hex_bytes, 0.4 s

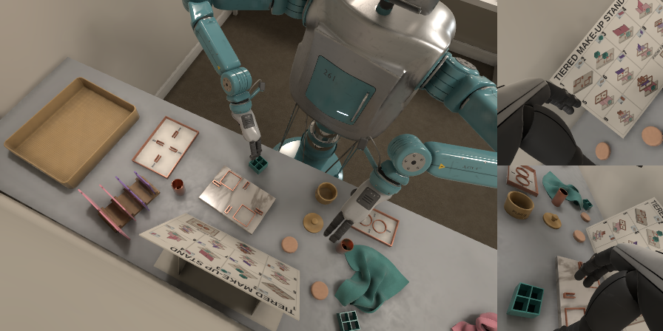R 54 864 502, 0 100 0, 34 0 -94, 70, tips 15 5 124, 24 89 126, 6 90 125. L 272 710 215, 0 100 0, 63 0 78, 96, tips 15 12 123, 23 -106 124, 6 -106 125. Base. Camera 1009, 5 90 44, 100 -6 0

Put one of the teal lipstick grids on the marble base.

9398BDA3D8027FE489455800800800800800800800800800800800800800800800000800800800800800800800800800800800800
